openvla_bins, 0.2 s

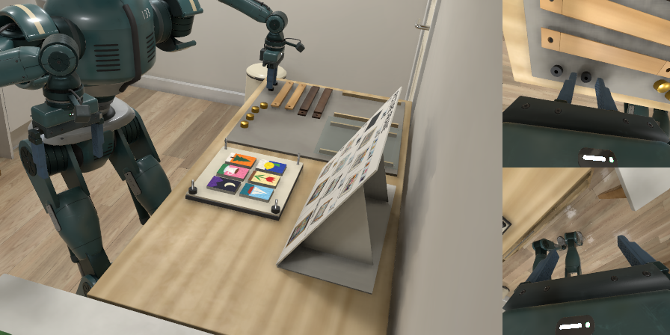R -345 -14 1022, -7 86 50, -64 34 -69, 110. L 69 -290 1828, -7 86 51, -28 47 -84, 36. Base. Camera 1504, 7 -86 -51

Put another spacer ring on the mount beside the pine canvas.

128 128 128 128 128 128 255 128 134 131 128 128 128 83 128 128 128
